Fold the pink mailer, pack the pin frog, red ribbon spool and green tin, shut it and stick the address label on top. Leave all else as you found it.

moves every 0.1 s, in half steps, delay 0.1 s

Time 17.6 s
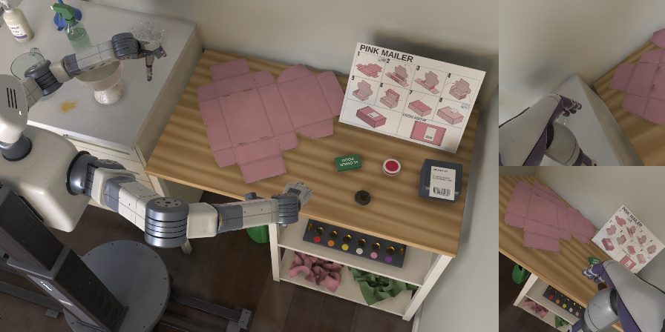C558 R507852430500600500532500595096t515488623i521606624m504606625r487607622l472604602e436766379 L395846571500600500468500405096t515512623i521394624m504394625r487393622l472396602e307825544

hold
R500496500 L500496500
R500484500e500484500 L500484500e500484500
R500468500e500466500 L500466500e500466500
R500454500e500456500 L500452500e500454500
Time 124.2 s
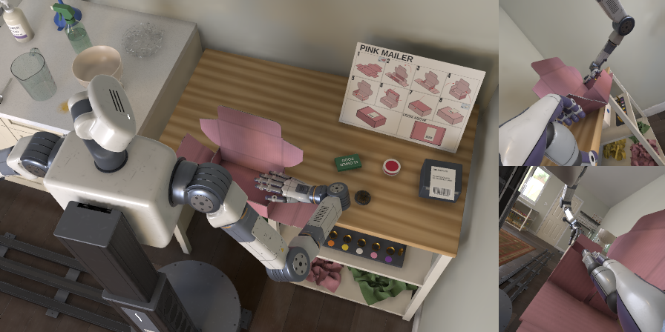C558 R497897459444582512425443533029t554604574i527643597m504654602r483645598l460623585e504848384 L395886483557582498418557503058t515490625i521417625m504416626r488416622l472414609e280827459

Rl498495505 L573454506499524494500t501489499i500506500m500503499
L590448509498528492500t500496500i500502500m500502500
L590454507496526493500t500502500i500499500m500501500e563532570
Rl497495505 L589466505496522493500i500498500e571534562
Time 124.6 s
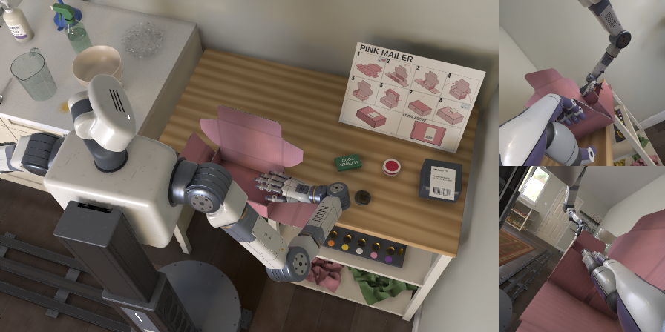C558 R497897459444582512425443533029t555604574i527643597m504654602r483645598l460622585e504848384 L410877483560579488422561516048t516483624i521420626m504419625r488418622l472416609e287831470

L589482503498520492500e577538550
Rl497495505 L589498503499518494500
Rl498495506 L587510503499514496500t500501500
L582514502497510497500
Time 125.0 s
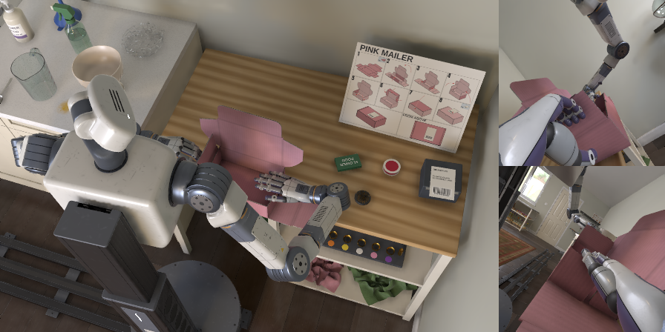C558 R497897459444582512425443533029t555604574i527643597m504654602r483645598l460622585e504848384 L428874483561576478428565526053t515487624i521419626m504419625r488418622l472416609e303839482

Rl498495506 L572512500498508498500
Rt501498502l498495505 L555510500501506504500
L539506501505502511500i500496500m500499500e533488536
Rt500499502l498494506 L527508500508500517500e521470547
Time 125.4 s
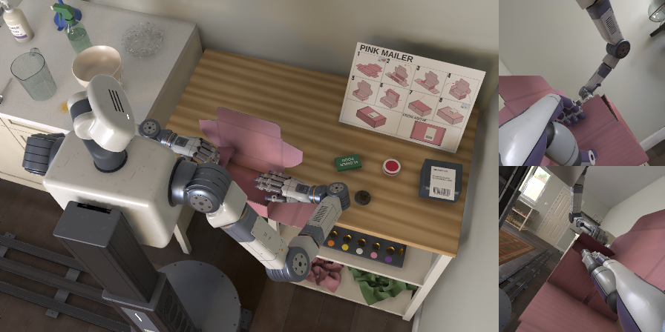C558 R497896459444582513424443532030t555604575i527643597m504654602r483645598l460624584e504848384 L440875482560576474430565530053t515487624i521420625m504420625r488418622l472416609e318845486

Rt501499501l497494506 L518508500511500522500i500499500m500498501e518460555
Rt500499501 L515510501512500526500i500501500
Rt499500501l496495504 L513512501510498528500m500498501
L512512499511498530500
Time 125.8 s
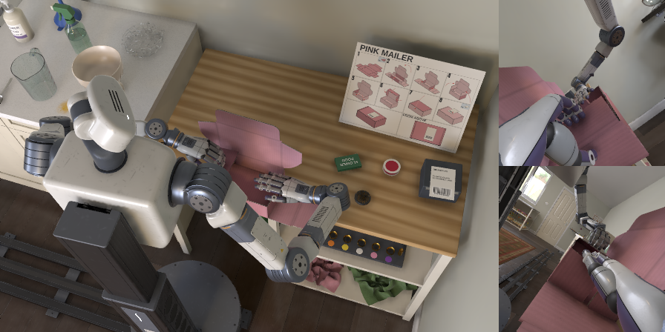C558 R497896459444582514424443532029t553604575i527643597m504654602r483645598l461622587e504848384 L443877482548586480422552534054t515488624i521418625m504419625r488418622l472416609e323837497

Rt500500501l496496503 L514514499511500530500
Rt499500501 L514516499511500530500
L513518501513500530500
Rt500499500l496497502 L511518502513500530500
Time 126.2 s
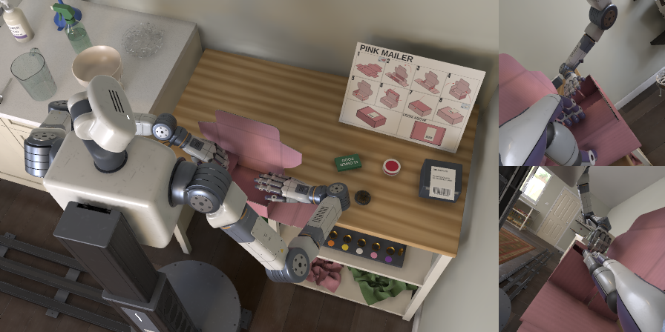C558 R497896459444582514424443532028t552605575i527643597m504654602r483645598l461622587e503848384 L444879481529595488413531537054t515488624i521419625m504418625r488418622l472416609e331830506

Rt501499500 L511520502511500530500
Rt500499501l496497502 L511522502511500530500
Rt502499501l496497501 L511520502512500526500
Rt501499501l496497501 L507514503508500517500m500501500
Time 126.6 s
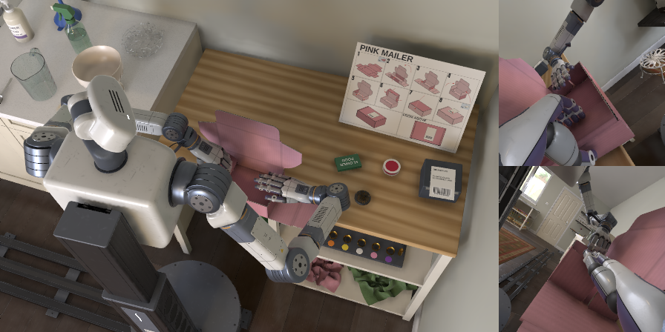C558 R497896459445582514424443532028t552605574i527643597m504654602r483645598l461622587e503848384 L445883481505600498408505539055t515488624i521419625m504417626r488418622l472416609e341828509

Rt500500501l496497501 L505506503
Rt499500501l496497501
Rl496497501
Rt499499501l495497500 Lm500502500
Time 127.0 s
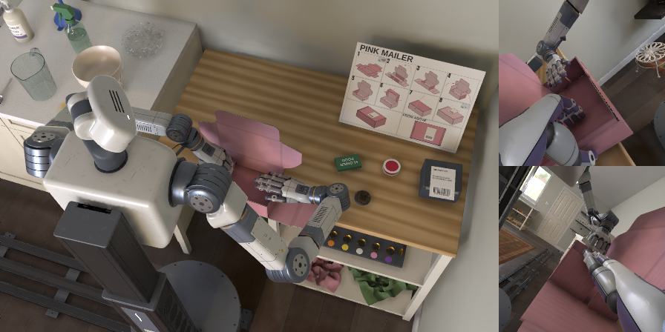C558 R497896459445582514424443532028t552605574i527643597m504654602r483645598l461623586e503848384 L445884481500600500408500539055t515488624i521419625m504417626r488418622l472416609e345827510

Rl496498500
Rt500499502l496499499
Rl498500498 Li499500500m500502500
Rt499498504l499497502
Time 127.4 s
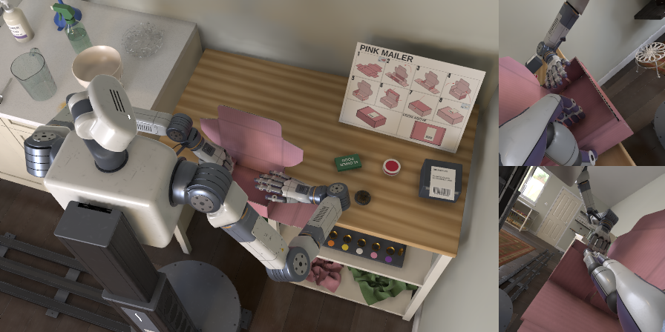C558 R497897459444582512425443534028t553606573i527643597m504654602r483645598l458624582e504848384 L445884481500600500408500539055t515488624i521419625m504418626r488418622l472416609e345827510

Rl499496504
Rr500501499l500497505 Lm500503499
Rl500497505 Li501500500
Rt499498504r499500500 L501504504498500502500t500495500i501505500m500501500r500505500l500506500
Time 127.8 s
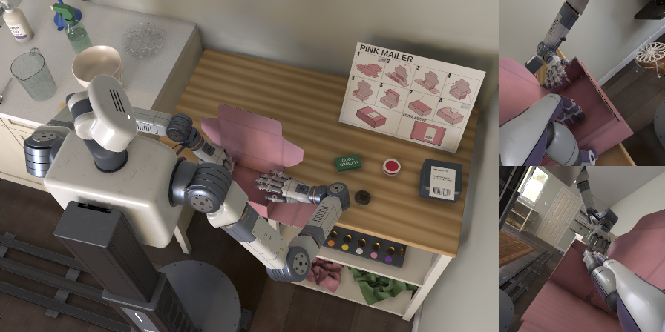C558 R497897459444582511425443534028t553605573i527643597m504654602r483646597l459624582e504848384 L445884481500600500408500539055t515488624i520419625m504418625r488418622l472416609e345827510

Rt499498504r500499501l499496505 L498506502493500506500e503492505
Rl499496505 L497506503487500507500t499500500i499500500r500505500l500506500
Rt499498504r500500499 L497506503485500507500t500494499i500503499m500503499l500502500
Rr500500499l499496505 L495506503485500507500m500502499
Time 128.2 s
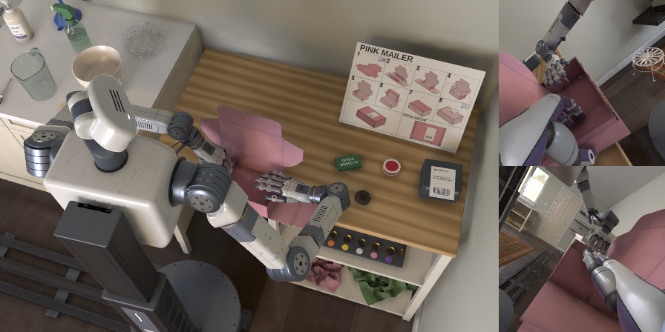C558 R497897459444582511425443534028t553605574i527643597m504654602r482645598l459623583e504848384 L444885481497600494408500539052t515486625i521420625m504418626r488423622l473422609e345826511

L494506501483500508500i500503500r500501500
Rl499496505 L494508501483500508500m500501500
Rt498498504l499497503 L495508503483500506500t500496500i500504500m500504500l500503500
Rr500500501l499497504 L495510505483498506500t500496500r500501500
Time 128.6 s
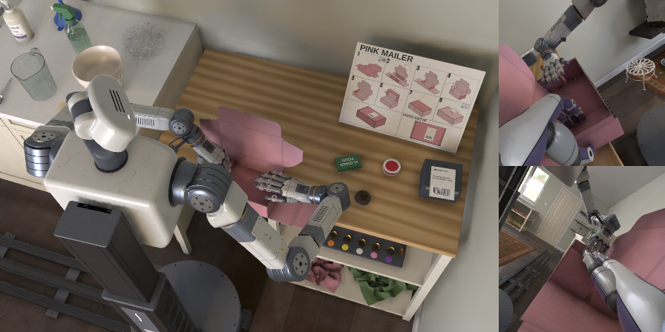C558 R497897459444582512425443534029t553605574i527643597m504654602r482645597l460623584e504848384 L442885481492598483408500540043t515480624i521423625m504420625r487422622l473423609e345826511

L493512506483498506500t500496500l500503500
Rt499498504 L497510503487500505500t500497500i500504500m500504500l500503500
Rl499495506 Lt500497500
Lt500497500i500504500m500504500l500502500
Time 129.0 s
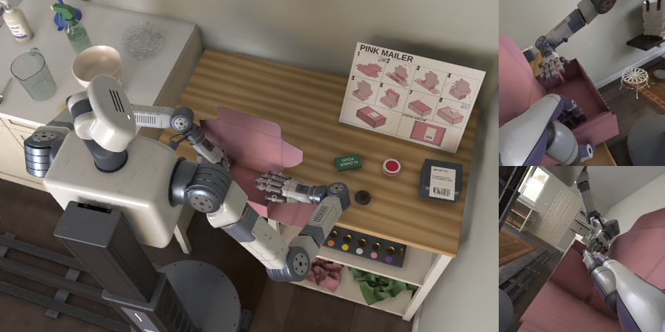C558 R497897459444582512425443533029t552604575i527643597m504654602r482645598l460624584e504848384 L441887480490596472408501539035t515476624i521427625m504424625r487422622l473427609e345828509

R503502503500500500500 L503502503t500497500r500501500l500502500
Rt498499503l498495505 Li500504500m500504500l500503500
R500508502 Lt500497500i500504500m500504500r500501500l500503500
Rl499498502 Lt500495499i500504500r500501500
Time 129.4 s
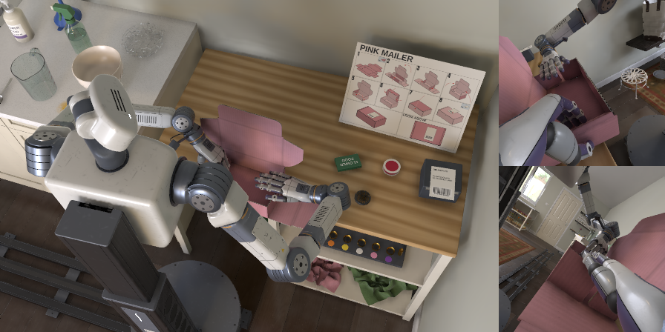C558 R497896459444582513424443532030t553603577i527643597m504654602r482645598l459620588e504848384 L441887481489595472408501539031t516474624i521429625m504427625r487423622l473430609e345828509

Rl500499501 Lt500492498i500505499m500504499r500501500l500502500
Lt500491498i500506499m500505499r500502500l500502500
Rt499500500l501500500 Lt500490498l500502500
Rl501501500 Lt500489498i500506499r500502500l500502500
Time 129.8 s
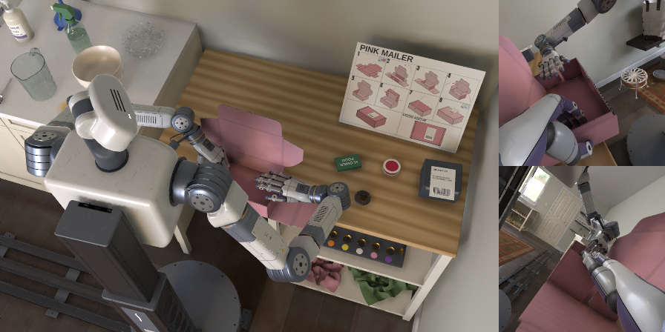C558 R497896459444582513425443533030t552603577i527643597m504654602r482645598l459620588e504848384 L441887481489596472408501539027t516472624i521432625m504429625r488425622l473432609e345828510

Rt499501499l501501500 Lt500488497i500506499m500504500r500502500l500502500
Rl501500500 Lt500487496i499507498r500502500l500502500
Rt499501499l501497503 L500502500498500498500t500485496i499507498m500504499r500502499l500502500
Rl500495504 L496504501494498499500t501485496i500507499m500504499r500503499l500502500
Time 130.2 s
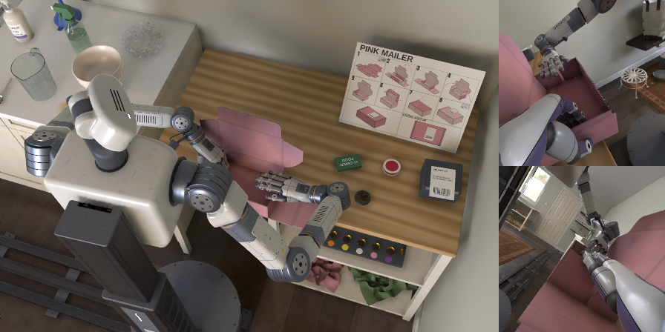C558 R497896459444582513424443532029t551604575i527643597m504654602r482645598l461622586e504848384 L441887481489595472408501539020t516469623i521435625m504433625r488427622l473435609e345828510

Rt502500499l499500499 L494508501488498503500t501485496i500507499m500504499
Rt504500499 L495512503482498504500t500486495i500508498m500504499r500501500l500502500
Rl498502496 L497512505480498504500t500487496i500509497m500505499r500501500l500502500
Rl498502497 L497512503482500504500t500488496i500510497l500502500
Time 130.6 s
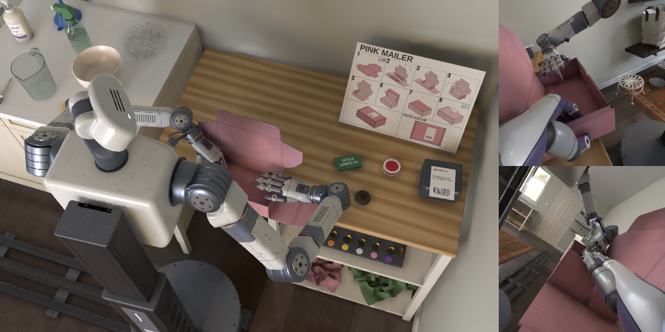C558 R497896459444582514424443532028t553605574i527643597m504654602r482645598l462621588e503848384 L439888481489593465407503538009t517462622i521438625m504437624r488430621l473436609e344830508

Rt501499500l498501497 L497510503488500503500i499511497m500504499r500501500
Rt501499501l498501497 L498506500t499488495i499511496m500504499r500502500l500502500
Rl498501497 L500502500496500501500t499487495i499512496m501504499
Rl498501497 L500500500t500486495i500513496m501505499l500502500
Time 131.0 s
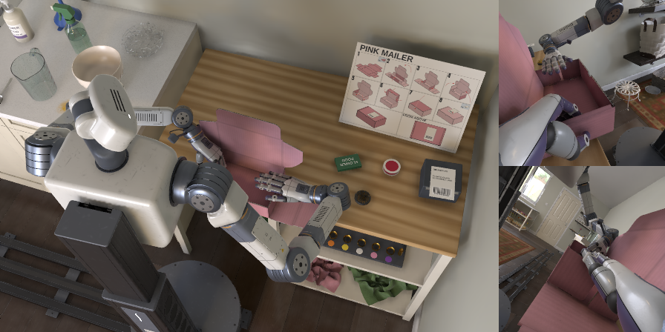C558 R497896459444582513424443532029t556604574i527643597m504654602r482645598l461623586e504848384 L439888481488589457407505537004t516459621i521440624m504439624r488432621l473439609e344832507

Rl499500497 Lt500485494i499514495m500506498r500502500l500501500
Rt499500501l499500497 Lt500483493i499515494
Lt500482492i499516494m500507497r500502500l500502500
Rl499499498
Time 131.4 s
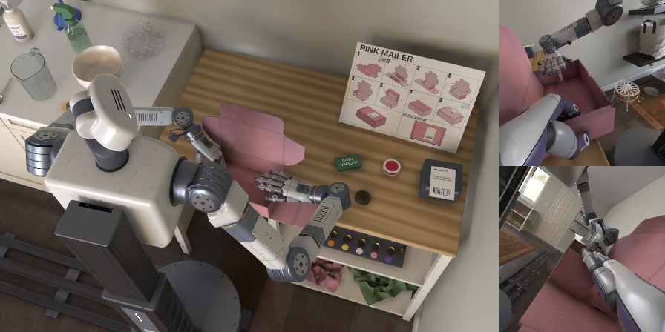C558 R497896459444582513425443533029t557604574i527643597m504654602r482645598l460623584e504848384 L439888481487589456407505537004t516459622i520440625m504439624r488433621l473439609e344832507

Rt500499502 L500508500t501480491i500517493m501508497r500502500l501502499
Rl500500502 L500514502
Rl501500503 L498520502t501478490i499518493r500503500
Rt499499502 L498526502t500477489m500508497
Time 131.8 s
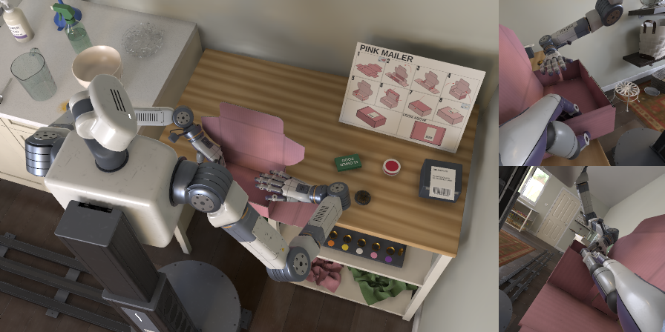C558 R497896459444582512425443533029t556604574i527643597m504654602r482645598l459623583e504848384 L439889481488589456407506537003t517459622i522441625m504440624r488436621l473440609e344832507

Rt501499501l501500502 L498532502t502475487i498517493m500507497r500503500l499500500
Rt500499501l501500502 L498536502
L498536502r500503499
hold
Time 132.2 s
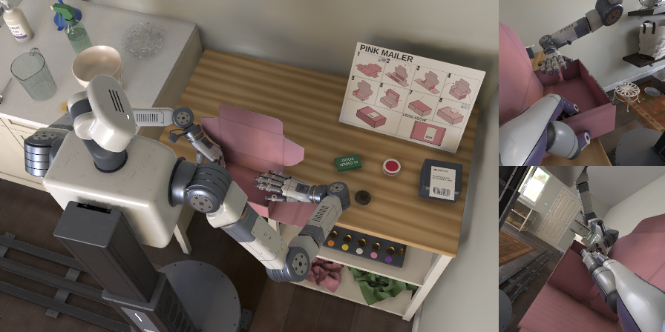C558 R497896459444582513425443533029t555604575i527643597m504654602r482645598l460624584e504848384 L439889482488589456407507537003t519458621i521440625m504440624r488439621l473440609e345833506

Rl500497503
Rt499500500l500496504 L498532500501498504500
Rl499498502
Rl499500500
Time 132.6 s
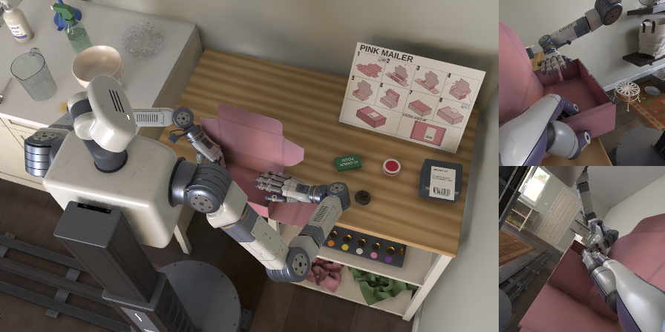C558 R497896459444582513424443533029t554604575i527643597m504654602r482645598l461622586e504848384 L439890482489589456408507538003t520458621i521440625m504440624r488439620l473440609e345833506

Rt501500500l499501499 L498528500
Rt502500500 L498520498
L498510498
Rt502499500 L498500498
Rt502499500l499499501 L497492497
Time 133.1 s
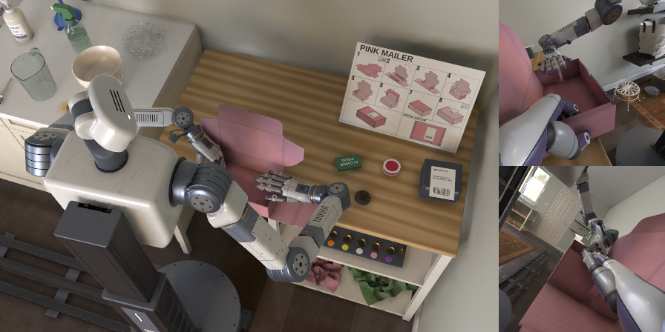C558 R497896459444582513425443533029t555604574i527643597m504654602r482645598l460624584e504848384 L439890481488589457407506537003t519458621i521440625m504440624r488439620l473439609e344833506

L500492498
Rt501499501
Rl500498502 L500498502
Rt500500501
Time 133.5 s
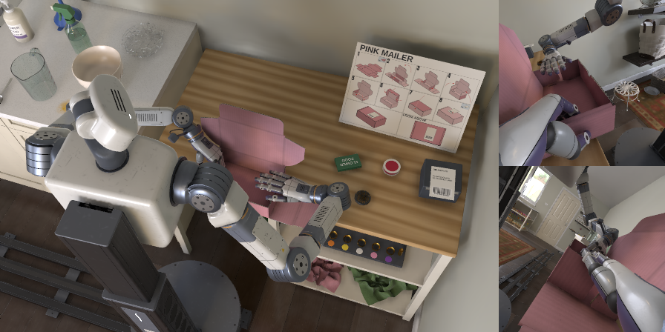C558 R498896459444582513425443533029t556604574i527643597m504654602r482645598l460624584e504848384 L439888481487589456407505537003t518458621i521440625m504440624r487439620l472439609e344832507

hold
L500502500
L500510502
Rt500499501 L500516502e504500499
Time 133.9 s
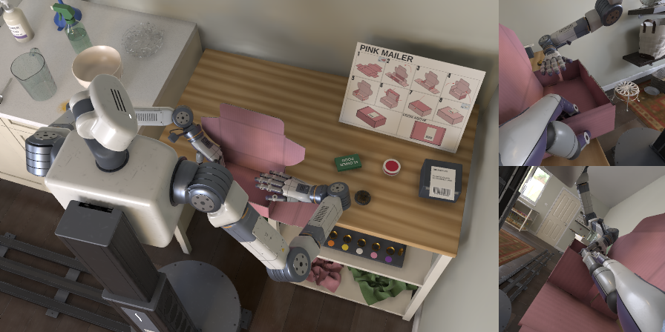C558 R497896459444582513425443533029t556604574i527643597m504654602r482645598l460623585e504848384 L439888481487589456407505537003t518458621i521440625m504440624r487439620l472439609e344832507

L500520502
Rt499500501 L500524502
L500532502
L501538504
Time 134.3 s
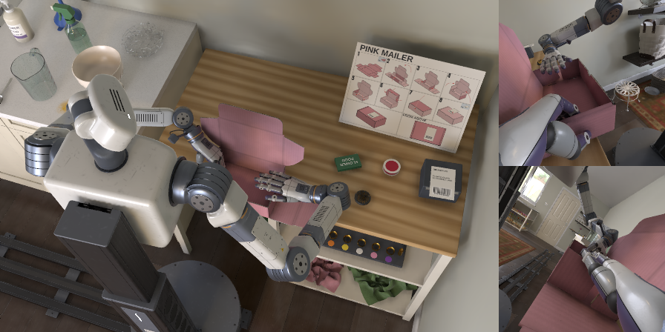C558 R497896459444582513425443533029t556604574i527643597m504654602r482645598l460623585e504848384 L439890481488589456407506537003t519458621i521440625m504440624r488439620l473440609e344832507

L500538502
Rt501499501
hold
Rl501499501
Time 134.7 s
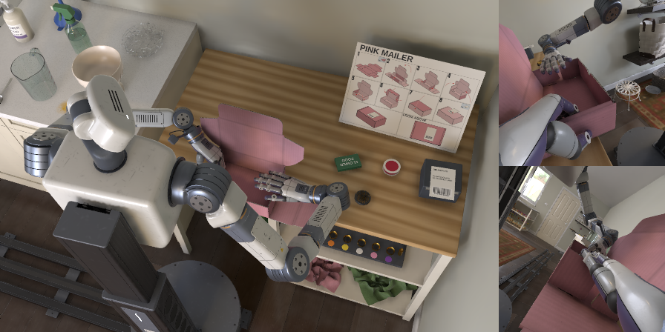C558 R497896459444582512425443533029t555604574i527643597m504654602r482645598l460622585e504848384 L439890481489590457408507538003t521458621i521441625m504440624r488440620l473440609e345832506

L498532500t498481491i499513495m500505498r500501500
Rl501499502 L500522498501496504500t499493498i500504499m500502500
L499510494505496503500t500501500i500499500m500499500r500499500l500499500
Rl500499501 L498494492508496498500t500503500i500497500m500497500r500496500l500496500
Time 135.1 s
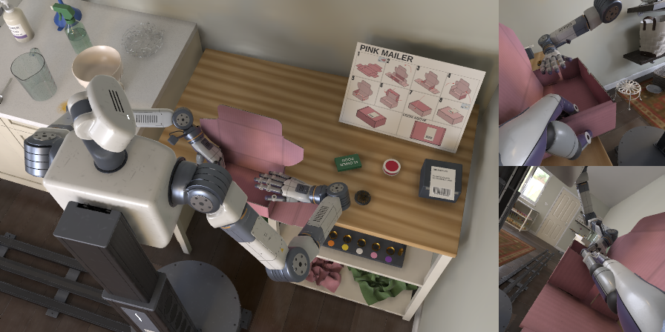C558 R497896459444582512425443533029t556604575i527643597m504654602r482645598l461622586e504848384 L439890481489590459407506537004t521459621i521440625m504440624r488440620l472440609e344832506

Rl499499501 L498474490511496493500t500504500i500495500m500495500r500495500l500494500
L498452492515496486500t497521502i500483500m500487500r500483501l499483501
L497442495520496481500t495528502i500482500m500484501l499484501e460472515
Rl499500500 L497440497522494479500t496520501i500487500m500486501r500488501l500486500
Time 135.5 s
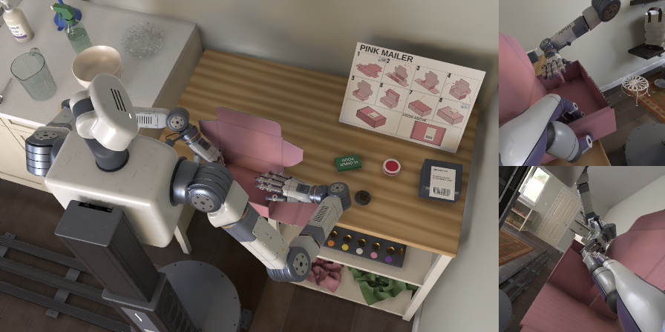C558 R497896459444582513425443533029t556604575i527643597m504654602r482645598l461623586e504848384 L439885480495594467407507536019t520467623i521432625m504433624r487432621l472431609e339830508

Rt501499500 L500442498522490481500t497508500r500495500
L510454498520484487500r500497500
Rt500499500l499499501 L519472494517478494500l501499500
Rt500500501 L529486492513472501500
